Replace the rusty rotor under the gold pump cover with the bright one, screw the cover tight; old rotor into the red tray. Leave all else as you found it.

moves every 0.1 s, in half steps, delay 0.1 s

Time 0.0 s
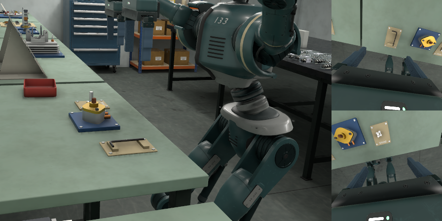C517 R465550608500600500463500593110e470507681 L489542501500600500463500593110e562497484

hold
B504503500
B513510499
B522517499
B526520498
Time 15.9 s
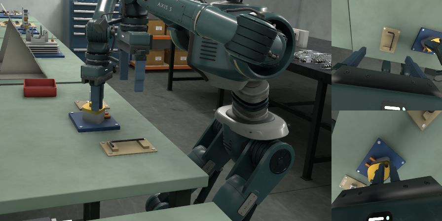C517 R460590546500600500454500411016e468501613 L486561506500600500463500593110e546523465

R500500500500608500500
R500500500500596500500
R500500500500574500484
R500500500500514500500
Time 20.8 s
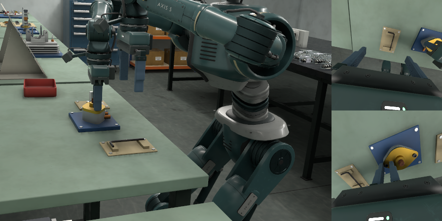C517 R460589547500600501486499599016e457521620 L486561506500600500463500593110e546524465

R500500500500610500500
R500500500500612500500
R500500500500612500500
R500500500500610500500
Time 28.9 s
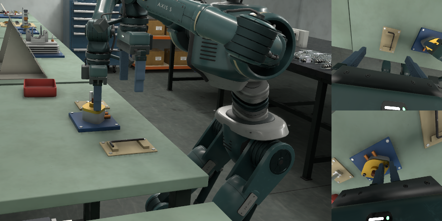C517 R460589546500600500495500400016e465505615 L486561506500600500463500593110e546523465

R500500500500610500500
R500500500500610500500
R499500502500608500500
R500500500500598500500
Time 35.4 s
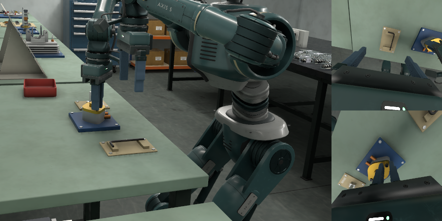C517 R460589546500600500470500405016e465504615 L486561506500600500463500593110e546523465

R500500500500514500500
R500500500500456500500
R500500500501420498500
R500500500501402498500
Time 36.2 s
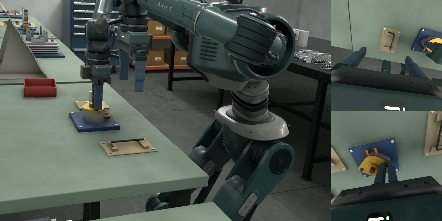C517 R460589546500600500547500412009e462509617 L486561506500600500463500593110e546523465

R500500500500396500500
R500500500501398498500
R500500500501398498500
R500500500500398500500
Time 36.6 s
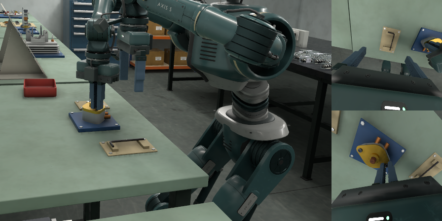C517 R460589546501600500598500479009e460514618 L486561506500600500463500593110e546524465

R500500500500396500500e494512504
R500500500500398500500
R500500500500398500500
R500500500500396500500
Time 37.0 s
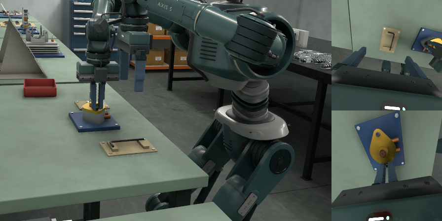C517 R460589546500600500590500544009e459516619 L486561506500600500463500593110e546523465

R500500500500396500500
R500500500501396498500
R500500500500396500500e497510501
R500500500500396500500
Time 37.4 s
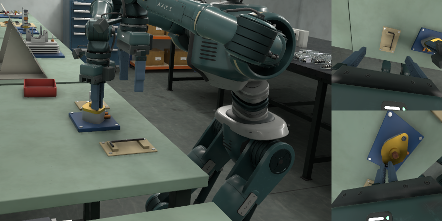C517 R460589546500600500533500594009e458520619 L486561506500600500463500593110e546523465

R500500500500396500500
R500500500500398500500
R500500500500398500500
R500500500502400501500e500502500
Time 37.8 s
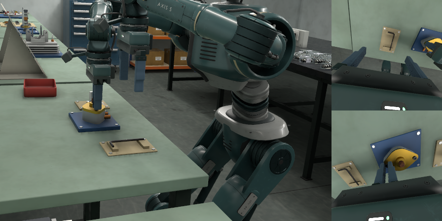C517 R460589546500600500458500591009e457523620 L486561506500600500463500593110e546523465

R500500500502410501500
R500500500500426500500
R500496500500456500500
R500490500500484500500
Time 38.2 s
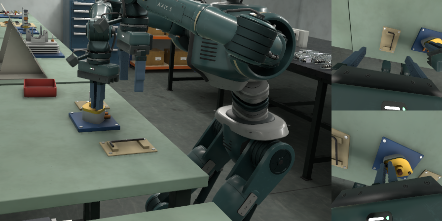C517 R460589547500600500413500550009e457524620 L486561506500600500463500593110e546523465

hold
R500496500
hold
hold
R500490500
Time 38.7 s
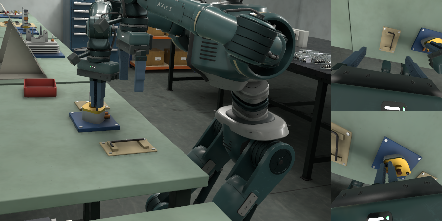C517 R460587546499600500412500547009e457523620 L486561506500600500463500593110e546523465

R504480501500504500500
R515478505500528500500
R528486510500554500500
R545494516500580500500
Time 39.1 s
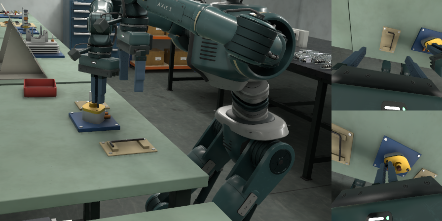C517 R461584547500600500416500555009e457521621 L486561506500600500463500593110e546523465

R559500520500598500500
R560508521500606500500e504476506
R557518520500608500500e506476502
R547530516501610498500e505486498
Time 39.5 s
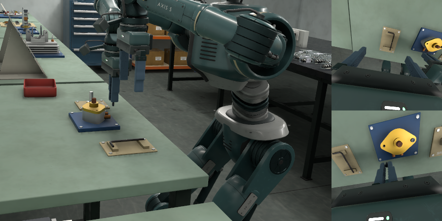C517 R473584551499600500469499595009e458517622 L486561506500600500463500593110e546523465

R534536512498608499500
R521538507498608499500
R509538503500606500500
R502530501500590500500
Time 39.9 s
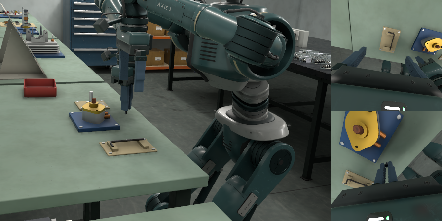C517 R481591554500600500548500588009e459515621 L486561506500600500463500593110e546524465

R500518500500570500500
R500510500500540500500
hold
hold
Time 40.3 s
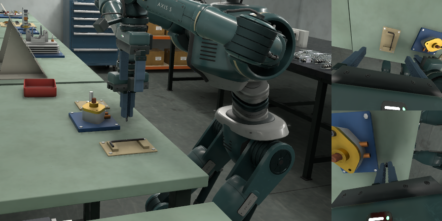C517 R481596554500600501586499552009e459516620 L486561506500600500463500593110e546524465

hold
hold
R500504500
R500510500
R500514500
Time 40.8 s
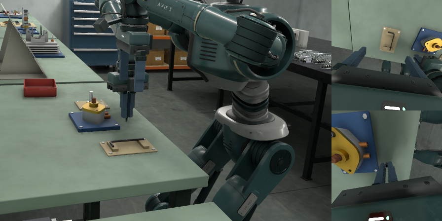C517 R481597554500600501585500552009e459516620 L486561506500600500463500593110e546524465

R499514502498500499500
R499510502
R500506500
hold
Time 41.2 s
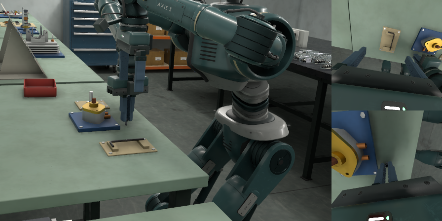C517 R481599554501600500585500552009e458518620 L486561506500600500463500593110e546524465

hold
hold
R500504500500500500510
R500504500500500500509
hold
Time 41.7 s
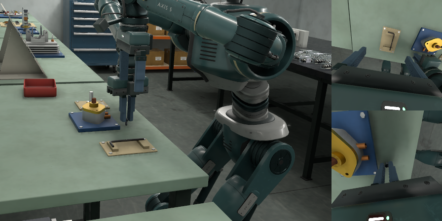C517 R481599554500600500585500552017e458518620 L486561506500600500463500593110e546524465

hold
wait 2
R500488500
R498478499500504500500e504482501
R496468501499526502500
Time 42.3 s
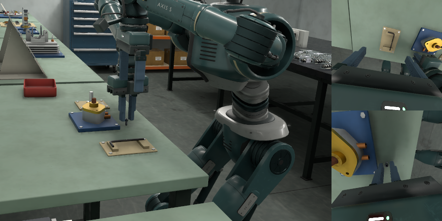C517 R481597554500600500586500551018e459516620 L486561506500600500463500593110e546523465

R492462504500552500500
R483462507500576500500
R473466510500594500500
R464470513500602500500e507466522
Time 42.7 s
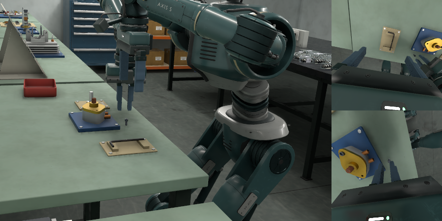C517 R477589555500600500600500500018e460510623 L486561506500600500463500593110e546523465

R456474516500604500500
R449474518500604500500
R447476520500602500500
R447478520500602500500
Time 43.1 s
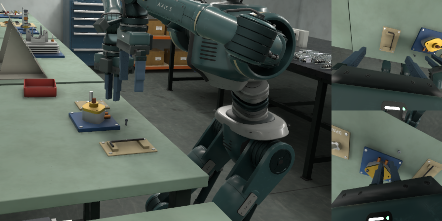C517 R467584559500600500572500430018e461504629 L486561506500600500463500593110e546523465

R451480519500604500500e511474518
R456482516500604500500e512472513
R461486514499602502500
R468496512500602500500
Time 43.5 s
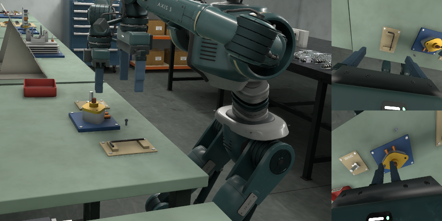C517 R458580562500600500511500401018e462500632 L486561506500600500463500593110e546523465

R476506509500604500500
R485510505500604500500
R490512503502600501500
R493512502500586500500
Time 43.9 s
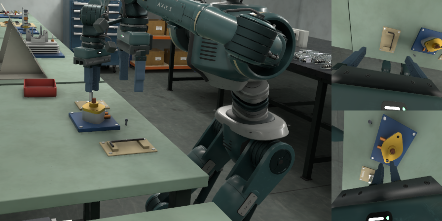C517 R453582564500600500432500427018e465495631 L486561506500600500463500593110e546523465

R497510501500566500500
R500506500500538500500
hold
hold
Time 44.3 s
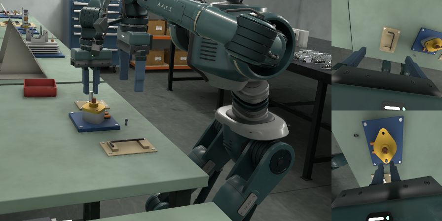C517 R453583564500600500412500452018e466494629 L486561506500600500463500593110e546523465

hold
hold
R502508501
R502516501
R502526501
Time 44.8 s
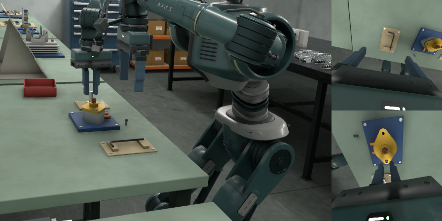C517 R453584564500600500413500452018e466494629 L486561506500600500463500593110e546523465

R500530500
R500526500
R500516500500494500482
R500506500500470500500
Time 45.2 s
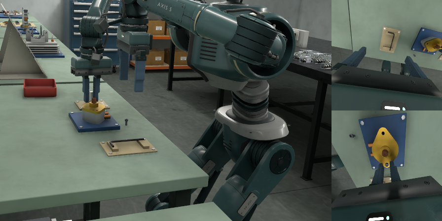C517 R453590564500600500413500450015e465497627 L486561506500600500463500593110e546523465

R500502500500440500500e494508504
R502500501500416500500
R503500499500400500500
R502500501500394500500
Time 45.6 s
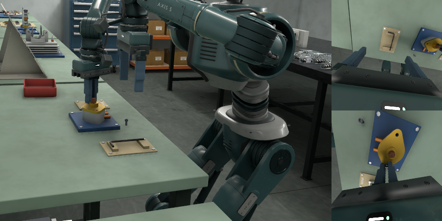C517 R453590564500600500455500411009e463500630 L486561506500600500463500593110e546523465

R502500501500394500500
R502500501500396500500
R502500501500394500500
R502500501501394498500
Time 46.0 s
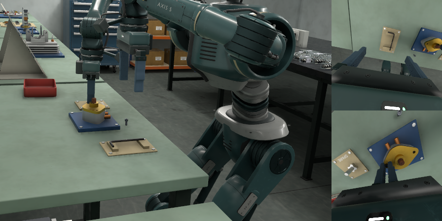C517 R453590564499600499532500405009e459506633 L486561506500600500463500593110e546523465

R502500501503396499500
R502500501502396501500e494516506
R502500501500394500500
R502500501501394498500
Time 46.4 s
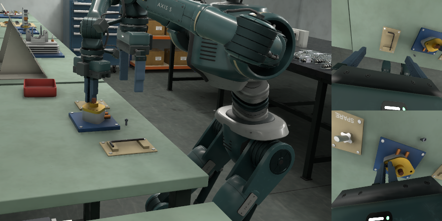C517 R453590564499600500585500447009e458509634 L486561506500600500463500593110e546523465

R502500501501396498500
R502500501500396500500e494514504
R502500501500394500500
R502500501501394498500
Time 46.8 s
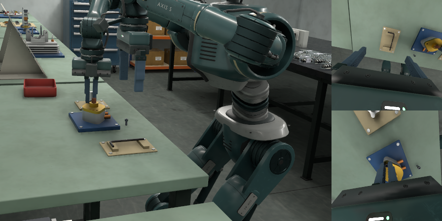C517 R453590564500600500594501533009e456514636 L486561506500600500463500593110e546523465

R502500501501396498500
R502500501500396500500e497510501
R502500501500394500500
R502500501502394501500
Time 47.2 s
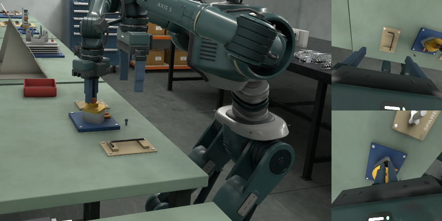C517 R453590564500600500552500585009e455516636 L486561506500600500463500593110e546523465

R502500501503394499500
R500500500501394498500
R500500500501396498500e497510501
R500500500500394500500
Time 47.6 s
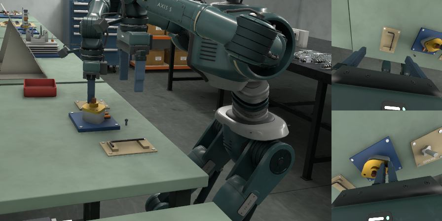C517 R453590564500600500476500597009e454520637 L486561506500600500463500593110e546524465

R500500500500396500500
R500502500500408500500
R500502500500424500500
R500502500500456500500
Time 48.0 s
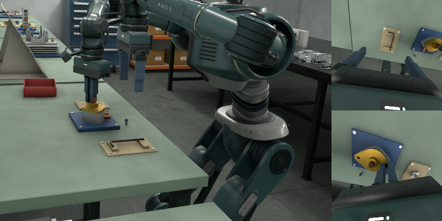C517 R453590564500600500418500557009e454522637 L486561506500600500463500593110e546523465

hold
R502502501500498500500
hold
R500502500500506500510e501494496
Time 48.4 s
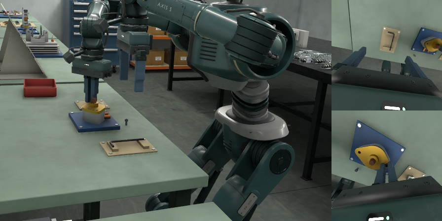C517 R453590564500600500411500546009e454523638 L486561506500600500463500593110e546523465

R500502500500532500507e502490494
R501500498500564500500
R501498498500590500500
R500500500500604500500
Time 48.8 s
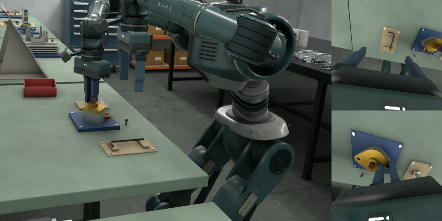C517 R453590564500600500431500572016e454521637 L486561506500600500463500593110e546523465

R500500500498610499500e503486497
R500500500498612499500
R500498500500612500500
R500500500500610500500
